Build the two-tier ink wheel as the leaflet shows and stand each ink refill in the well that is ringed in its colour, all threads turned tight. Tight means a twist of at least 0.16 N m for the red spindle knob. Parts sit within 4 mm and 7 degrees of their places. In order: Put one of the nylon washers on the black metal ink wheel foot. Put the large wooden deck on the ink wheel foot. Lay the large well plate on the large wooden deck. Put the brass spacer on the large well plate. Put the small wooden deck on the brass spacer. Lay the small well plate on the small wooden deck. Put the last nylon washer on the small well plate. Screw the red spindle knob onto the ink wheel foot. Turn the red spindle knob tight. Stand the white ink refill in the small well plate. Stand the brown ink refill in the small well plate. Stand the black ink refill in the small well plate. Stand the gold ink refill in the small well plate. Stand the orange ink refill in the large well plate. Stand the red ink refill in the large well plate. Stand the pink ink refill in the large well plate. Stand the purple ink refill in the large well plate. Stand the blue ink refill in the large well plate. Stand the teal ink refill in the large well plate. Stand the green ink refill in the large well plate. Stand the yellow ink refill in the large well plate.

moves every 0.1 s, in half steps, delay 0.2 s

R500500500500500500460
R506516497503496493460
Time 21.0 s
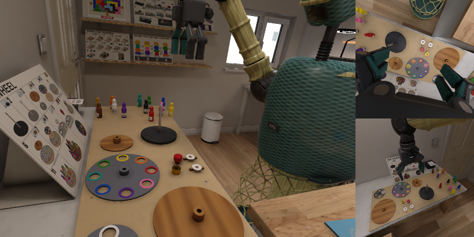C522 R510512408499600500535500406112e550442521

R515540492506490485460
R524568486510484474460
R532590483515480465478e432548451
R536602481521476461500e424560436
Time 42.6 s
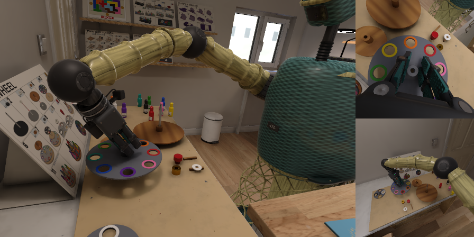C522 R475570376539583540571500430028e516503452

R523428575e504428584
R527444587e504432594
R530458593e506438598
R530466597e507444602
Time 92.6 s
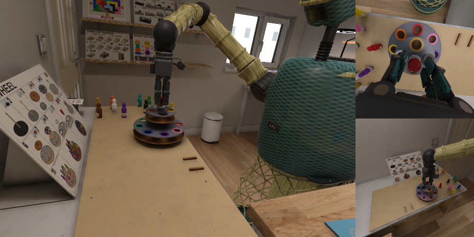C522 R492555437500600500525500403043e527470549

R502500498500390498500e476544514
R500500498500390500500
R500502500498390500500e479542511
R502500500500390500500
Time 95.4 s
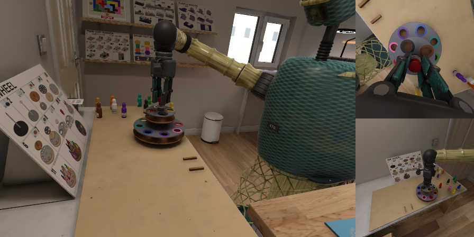C522 R492555437500600500418500557027e510506556

R502500498502604502500
R502500498502604500500e510474497
R502500498502604500500
R502500498502604500500e512472496
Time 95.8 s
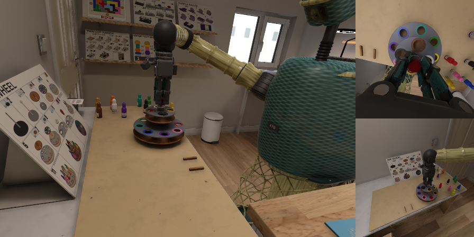C522 R492555437500600500482500598027e512501556

R502500498502604502500
R502500498502608500500e513470494
R502500498502610500500
R502500498500608500500e513470494
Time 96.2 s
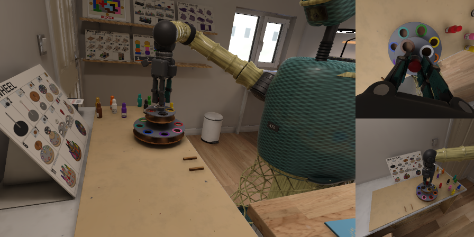C522 R492555438500600500557500582027e515495556

R502500498500608500500
R502498498502608500500e515466492
R502498498502610500500
R502498498500610500500e519464489
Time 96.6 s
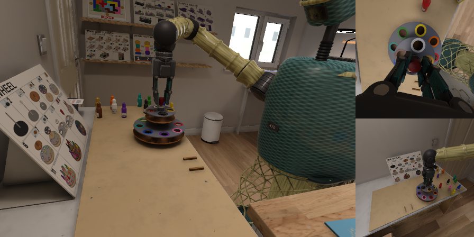C522 R492555438500600499599500516027e518488555

R502498498500608500500
R502498498500608500500e520464487
R502498498502610500500
R502498498500610500500e524458482
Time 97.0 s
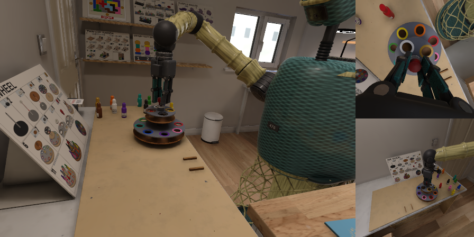C522 R492555438500600500580500439027e522479553

R502498498500610500500
R502498498502610500500e529454478
R502498498502614500500
R502498498502614500500e536450471
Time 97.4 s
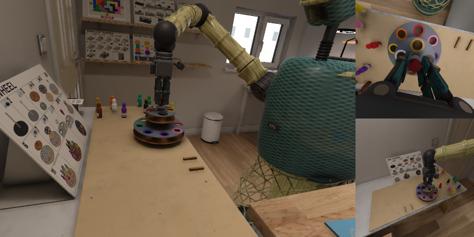C522 R492555437500600499510499401027e527470550

R502498498502614500500
R502498498502612500500e541446462
R502498498502614500500e542446458
R502496498502614500500e546444453
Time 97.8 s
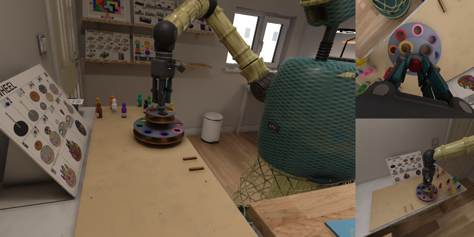C522 R492555437500600499432500427027e535459543

R502496498502614500500e551442444
R502496498502614500500e554444438
R502496498502602502500e552452440
R502496498502562502500
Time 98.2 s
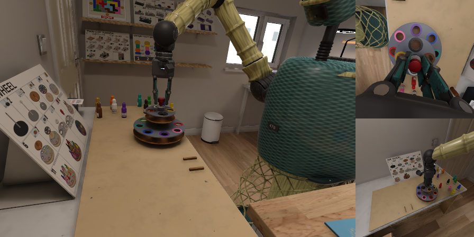C522 R492555437500600499400500503027e545448534

R500496498500522500500
R500496498500502500500
hold
R502496498500498500516
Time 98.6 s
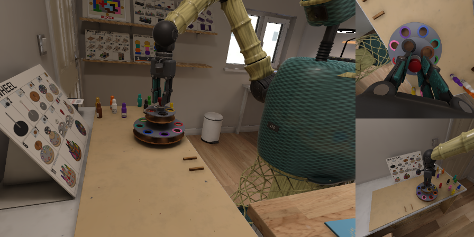C522 R492556437500600500409500541027e552441526

hold
hold
hold
R500500500500494500500e501498496
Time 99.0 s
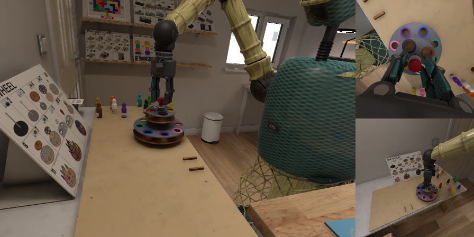C522 R492555437500600500408500540043e552441526

R500500500500468500500e503496493
R500500500500438500500
R500502500500410500500e464532542
R500502502500394500500e450550560
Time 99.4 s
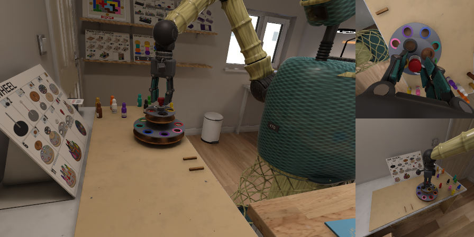C522 R492555437500600500403500525043e552441525

R500502500500388500500
R500500498498384500500e447558556
R502500498500386500500e447560552
R500502500500386500500
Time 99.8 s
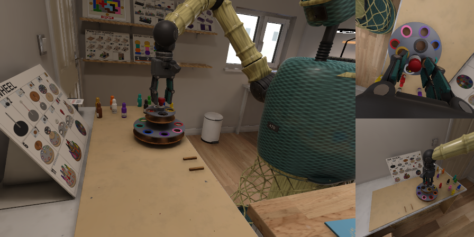C522 R492555437500600500414500448043e544450535

R500502500500384498500e457558539
R502500498500386498500
R500500500500390500500e464552529
R500500500500390500500
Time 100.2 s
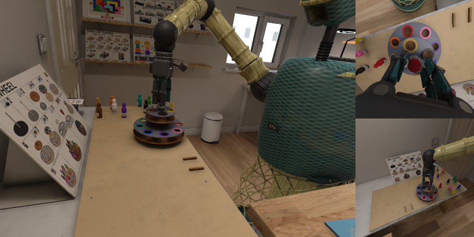C522 R492555437500600500483500401043e533462545

R500502500500390500500e469550523
R502500498500390500500
R502500500500390498500e472546518
R502500500500390498500
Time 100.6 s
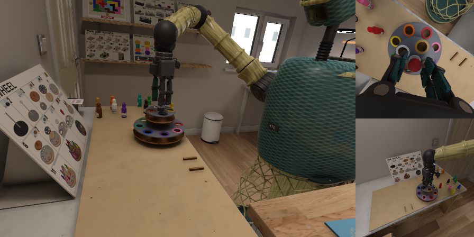C522 R492555437500600500561500421043e526473550

R500502498498392500500e476544514
R500500498498390500500
R500500500500390500500e481538509
R502500500500392500500
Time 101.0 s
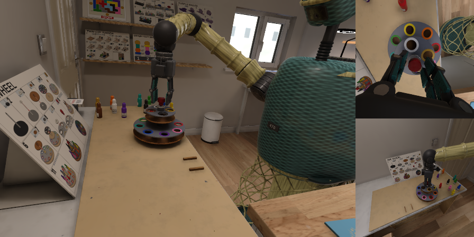C522 R492555437500600500600500490043e521482553

R502502500500392500500e481538507
R500500498500392500500
R500500500500394500500e484534504
R500500500500398500500
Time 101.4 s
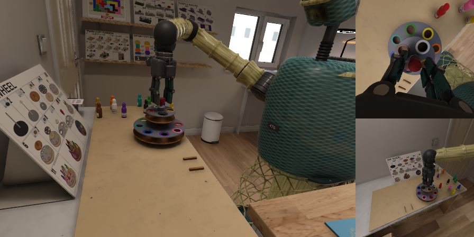C522 R492555437500600500575500566043e517490555

R502500500500398500500e486532504
R502500498500396498500
R500502498500394498500e486530502
R500500498500394500500
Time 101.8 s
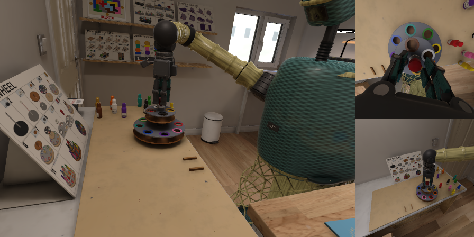C522 R492555437500600500508500600043e514496556

R502500500500396500500e488528502
R502500500500396500500
R500500500500396500478e490526503
R500498500500424500500
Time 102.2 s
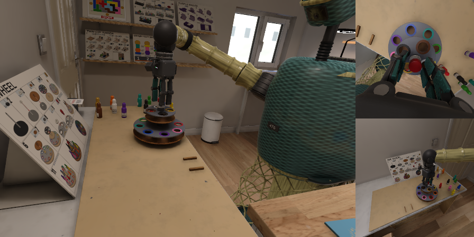C522 R492555437500600500435500576043e511502556

R502500500500464498500
R502500498
R502500498500500500500
R502500498500528500493
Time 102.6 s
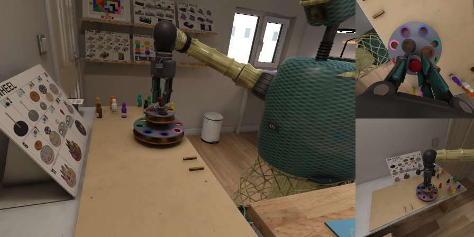C522 R492555437500600500408500540027e510506556

R502500498500570500504e504488501
R502500498500596500500
R502500498500602500500e510478501
R502500498500606502500
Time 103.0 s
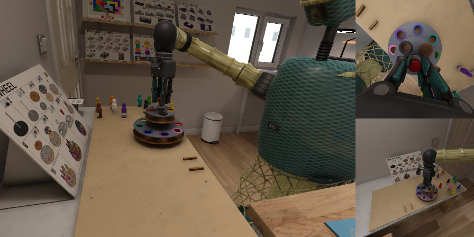C522 R492555437500600500426500567027e510504556

R502500498500606500500e512472498
R502500498500606500500e510474497
R502500498502604500500
R502500498502606500500e511472494
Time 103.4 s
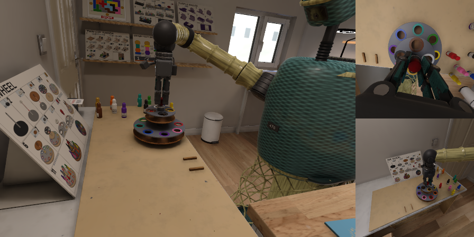C522 R492555437500600500495500600027e513499556

R502500498502608500500
R502500498502610500500e515468494
R502500498502610500500
R502500498502608500500e515466492
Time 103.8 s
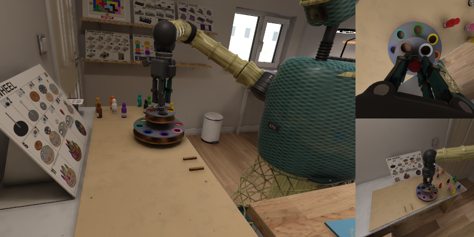C522 R492555438500600499568500573027e515493556

R502500498502608500500
R502500498502610500500e517464490
R502498498502610500500
R502498498500608500500e520462487
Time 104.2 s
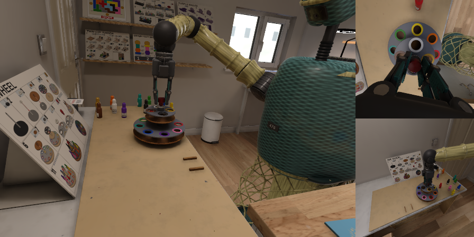C522 R492555438500600500600500502027e519485554

R502498498500608500500
R502498498500610500500e524460484
R502498498502610500500
R502498498502612500500e527456478
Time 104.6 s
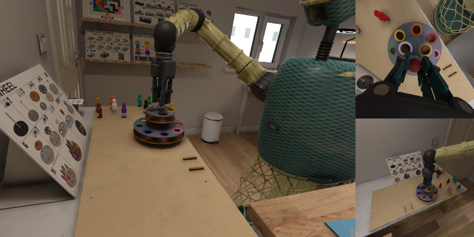C522 R492555438500600500570500428027e524476552

R502498498500614500500
R502498498500614500500e534448473
R502498498502614500500e536448469
R502498498502614500500
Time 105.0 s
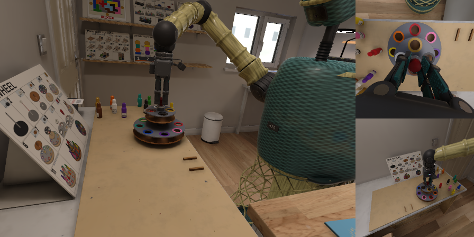C522 R492555437500600499494499400027e530467548

R502498498502614500500e542444458
R502498498502614500500e544446455
R502498498502614500500e547444449
R502496498502616500500e552442440
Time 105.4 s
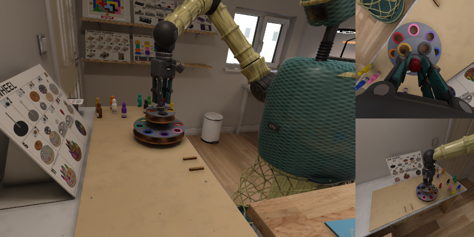C522 R492556437500600499421500439027e538455540

R502496498502604500500
R502496498502578500500e540464452
R502496498502558500500
R500496498500552500500
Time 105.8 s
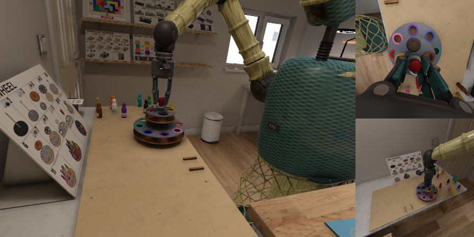C522 R492556437500600500401500513027e549444529

R502496498500548500500e539468450
R502496498500528500500
R502496498502510500500
hold
